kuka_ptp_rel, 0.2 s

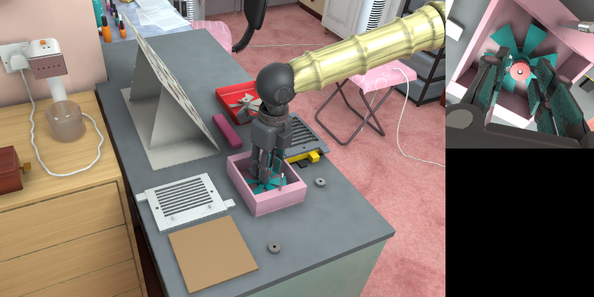R joints 121 40 56 107 -70 -72 -120, 721 -165 67, 0 0 -100, -5 -100 0, 35. Torso joints 504. Base. Camera 331 394 705, 52 -55 -65, -71 -70 2

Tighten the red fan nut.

PTP_REL {A1 -1.31, A2 0.56, A3 1.68, A4 -0.03, A5 -0.93, A6 -1.11, A7 -18.71}
